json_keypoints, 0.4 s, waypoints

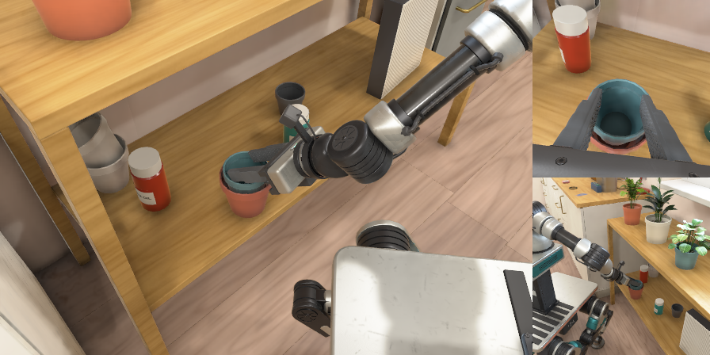R 439 -360 120, 68 -40 -61, -51 -86 0, 51. Camera 332 215 755, 8 -65 -75, -99 -12 0
{"arm": {"points": [357.4, -312.5, 193.7, 457.1, -329.8, 120.2, 421.1, -391.0, 120.0]}}

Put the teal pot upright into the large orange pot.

{"arm": {"points": [357.4, -312.6, 185.1, 457.7, -328.9, 111.4, 420.3, -392.3, 111.3]}}
